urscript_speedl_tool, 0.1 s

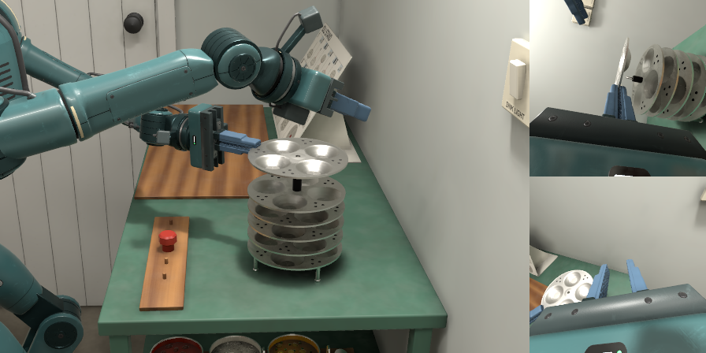R 125 286 904, 78 44 45, 52 -7 -85, 32. L -15 424 1114, 88 0 -48, 1 100 2, 3. Base. Camera 628, 1 40 92, 100 -2 0

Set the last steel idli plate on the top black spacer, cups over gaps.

speedl(in_tool([0.000, 0.000, 0.000, 0.00, 0.00, 0.00]), a=5) # right
rq_move(181) # right
speedl(in_tool([0.003, 0.039, -0.001, 0.00, 0.00, 0.00]), a=5) # left
rq_move(255) # left
set_base([0.000, 0.000, 0.00])
